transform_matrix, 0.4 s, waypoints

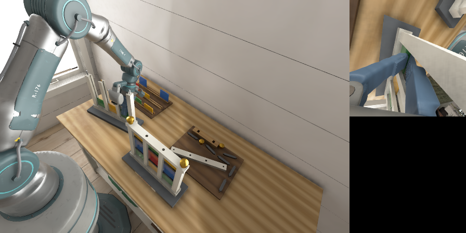R 498 79 836, -35 -5 -93, -93 -12 36, 2. Base. Camera 99 -431 1500, 60 32 -73, 56 -82 11
matrix: 0.129 -0.927 -0.352 0.498 -0.992 -0.121 -0.045 0.079 -0.001 0.355 -0.935 0.836; gripper: 0.002
base: 0.000 0.000 0.000

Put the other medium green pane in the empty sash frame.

matrix: 0.129 -0.924 -0.360 0.498 -0.992 -0.120 -0.047 0.079 0.000 0.363 -0.932 0.835; gripper: 0.017
